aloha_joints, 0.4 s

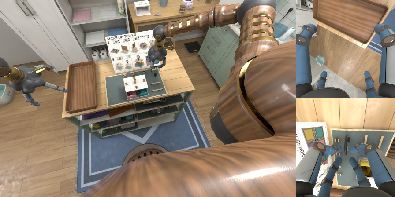R joints 53 93 -119 98 83 -57 -78, 681 -361 1013, 13 -2 -99, -57 82 -9, 38, tips 0 -29 179, 28 0 179, 0 28 178, -28 0 179. L joints 69 70 -86 119 56 -89 101, 664 351 1161, 40 3 -91, -52 -81 -26, 195, tips 0 110 179, 110 0 179, 0 -110 179, -110 0 179. Torso joints 499. Camera 63 -26 1729, 44 -19 -88, -40 -91 -1
[1.196, 1.216, -1.499, 2.082, 0.973, -1.550, 1.766, 1.00, 0.000, 0.110, 0.179, 0.110, 0.000, 0.179, 0.000, -0.110, 0.179, -0.110, 0.000, 0.179, 0.924, 1.629, -2.079, 1.708, 1.453, -0.997, -1.353, 0.19, 0.000, -0.029, 0.179, 0.028, 0.000, 0.179, 0.000, 0.028, 0.178, -0.028, 0.000, 0.179, 0.499]

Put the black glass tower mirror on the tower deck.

[1.198, 1.213, -1.504, 2.081, 0.968, -1.547, 1.765, 1.00, 0.000, 0.110, 0.179, 0.110, 0.000, 0.179, 0.000, -0.110, 0.179, -0.110, 0.000, 0.179, 0.924, 1.603, -2.091, 1.690, 1.418, -0.983, -1.350, 0.19, 0.000, -0.029, 0.179, 0.028, 0.000, 0.179, 0.000, 0.029, 0.178, -0.028, 0.000, 0.179, 0.503]
